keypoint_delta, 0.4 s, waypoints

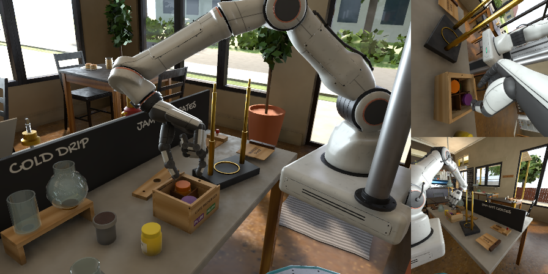R -34 401 731, 13 91 -40, 97 -2 26, 25, tips 21 34 176, 21 100 178, 9 61 99, -14 58 86, -31 56 79. Base. Camera 1322, 1 38 92, 100 -4 0

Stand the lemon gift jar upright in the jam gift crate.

R486456426489520552497519577t500495501i500504500m499501506r500499507l501499505 B500500500
